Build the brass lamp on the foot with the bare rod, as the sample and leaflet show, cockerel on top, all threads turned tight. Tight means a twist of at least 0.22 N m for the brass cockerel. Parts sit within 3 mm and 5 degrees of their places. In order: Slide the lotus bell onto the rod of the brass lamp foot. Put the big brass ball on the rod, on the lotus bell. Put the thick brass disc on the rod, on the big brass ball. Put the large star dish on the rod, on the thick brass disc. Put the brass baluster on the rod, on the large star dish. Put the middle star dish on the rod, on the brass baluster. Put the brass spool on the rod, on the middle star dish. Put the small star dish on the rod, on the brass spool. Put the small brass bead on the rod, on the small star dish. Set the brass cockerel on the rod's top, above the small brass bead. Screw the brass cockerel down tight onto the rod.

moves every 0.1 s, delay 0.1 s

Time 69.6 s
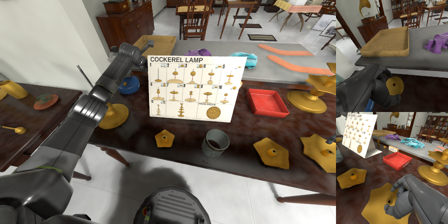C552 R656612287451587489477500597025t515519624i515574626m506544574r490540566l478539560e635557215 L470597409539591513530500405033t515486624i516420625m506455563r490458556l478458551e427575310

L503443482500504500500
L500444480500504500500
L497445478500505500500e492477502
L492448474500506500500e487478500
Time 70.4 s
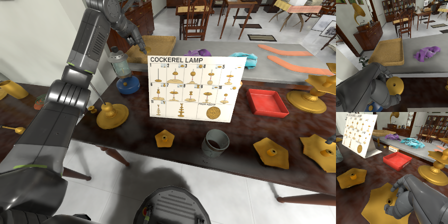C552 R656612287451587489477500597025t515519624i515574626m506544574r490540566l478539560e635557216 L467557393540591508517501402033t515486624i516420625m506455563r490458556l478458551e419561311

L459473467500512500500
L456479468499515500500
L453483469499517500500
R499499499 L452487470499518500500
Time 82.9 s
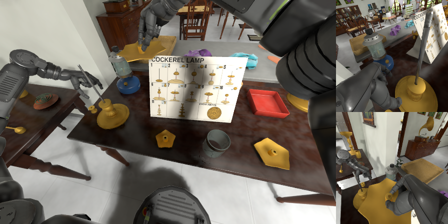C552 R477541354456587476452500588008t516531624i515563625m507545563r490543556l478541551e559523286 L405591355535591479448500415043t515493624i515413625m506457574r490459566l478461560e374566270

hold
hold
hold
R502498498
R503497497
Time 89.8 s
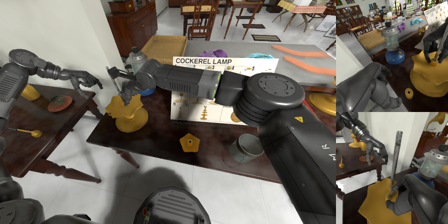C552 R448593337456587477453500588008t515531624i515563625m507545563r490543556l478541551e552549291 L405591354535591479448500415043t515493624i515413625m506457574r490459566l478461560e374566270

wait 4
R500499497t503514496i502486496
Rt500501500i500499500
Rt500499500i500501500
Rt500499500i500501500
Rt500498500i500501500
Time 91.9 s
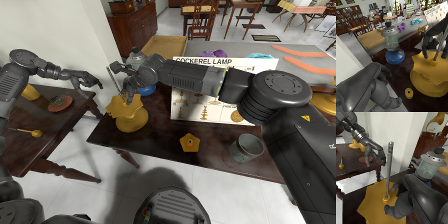C552 R450589339456587477453500588026t515518624i515575625m507543574r490540565l478539559e554548292 L405591355535591479448500415043t515493624i515413625m506457574r490459566l478461560e374566270

R550484506500505500500e540489496
R557490497500508500500
R561495490500510500500
R560499486500510500500
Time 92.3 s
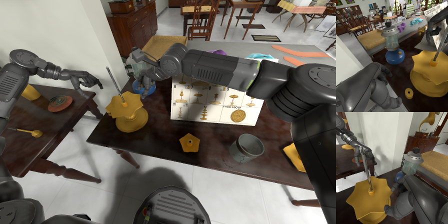C552 R468583342455587480458499591026t515518624i515575625m507543574r490540566l478539559e569544290 L405591355535591479448500415043t515493624i515413625m506457574r490459566l478461560e374566270

R560501484500510500500e555493479
R560502484499510500500e551493476
R560503483499510500500e549495473
R559503483500510500500
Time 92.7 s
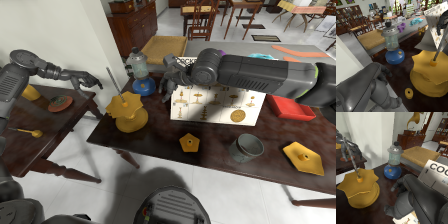C552 R494584336451586487473499596026t515518624i515575625m507543574r490540566l478539559e592541282 L405591355535591479448500415043t515493624i515413625m506457574r490459566l478461560e374566271

R560504482500511499500
R560503482499511499500
R559504483499511500500e539502462
R559504483500512500500e536501459
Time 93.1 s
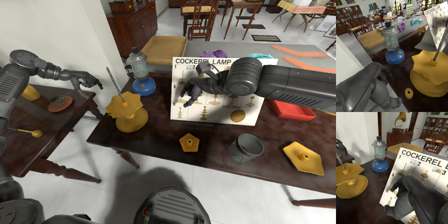C552 R517585330450587494488500599026t515518624i515575625m507543574r490540566l478539559e610542269 L405591355535591479448500415043t515493624i515413625m506457574r490459566l478461560e373566271

R560504482500512500500
R559504482500512500500
R559505482499513500500
R559505483499513499500
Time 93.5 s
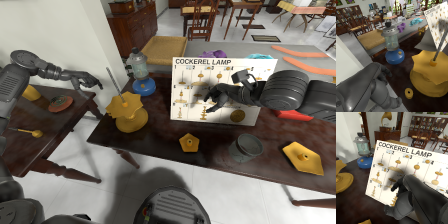C551 R540588324450586503505499600026t515518624i515575625m507543574r490540566l478539559e624544251 L404592355535591479448500415043t515493624i515413625m506457574r490459566l478461560e373566271

R559505482499513499500e522506448
R559505482500513500500e517505448
R559504482500514500500
R559504483500515500500
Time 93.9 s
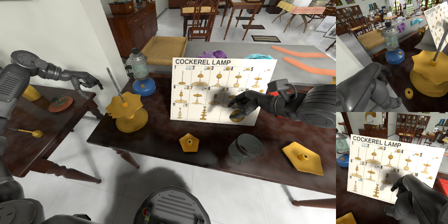C551 R563590318451586512523500597026t515518624i515575625m507543574r490540566l478539559e633547231 L404592355535591479448500415043t515493624i515413625m506457574r490459566l478461560e373566271

R559504483500515500500
R559505482500515500500
R558504482500515500500
R558504483500515500500
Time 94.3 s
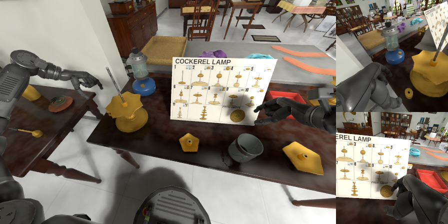C551 R586592312454586522542500591026t515518624i515575625m507543574r490540566l478539559e636551211 L404591355535591479448500415043t515493624i515413625m506457574r490459566l478461560e373566271

R559504483500515499500
R558504483499515499500
R559504483499516500500
R558504483500516500500
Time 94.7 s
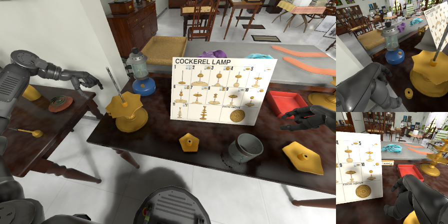C551 R609594306460587530560500580026t515518624i515575625m507543574r490540566l478539559e635553196 L404591355535591479448500415043t515493624i515413625m506457574r490459566l478461560e373566272

R558504483500516500500e495506476
R558504483500516500500e495506479
R558503483500515500500e496506484
R558502483500515499500e496503487
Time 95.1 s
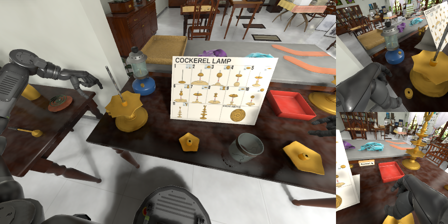C552 R629595300466586537574500567026t515518624i515575625m507543574r490540566l478539559e632555186 L404591355535591479448500415043t515493624i515413625m506457574r490459566l478461560e373566271

R558503483500515499500
R557504484500515500500
R558504484500515500500
R558503483500515500500
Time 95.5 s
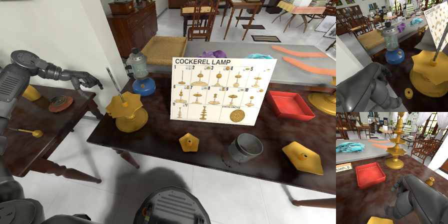C551 R655597294475586544587501549026t515518624i515575625m507543574r490540566l478539559e631556183 L404592355535591479448500415043t515493624i515413625m506457574r490459566l478461560e373566272

R558503483500514499500
R557503483500514499500
R558504484500514499500e504501509
R558504484500514500500e505501512
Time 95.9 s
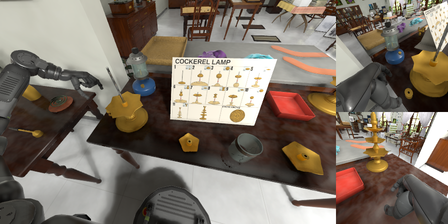C551 R678599287484587547595500531026t515518624i515575625m507543574r490540566l478539559e631555183 L404591355535591479448500415043t515493624i515413625m506457574r490459566l478461560e373566272

R557505484500513500500e505500515
R557504484500513499500
R557506484500513499500
R555507485500512499500
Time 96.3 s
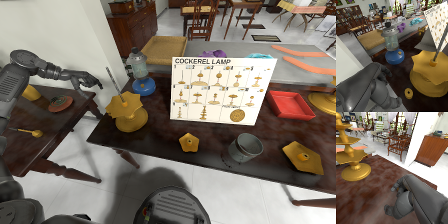C551 R701601281492587549599501514026t515518624i515575625m507543574r490540566l478539559e633555189 L404591355535591479448500415043t515493624i515413625m506457574r490459566l478461560e373566272

R552509486500511499500
R544510489500510499500
R533510492500508500500
R520508496500506500500
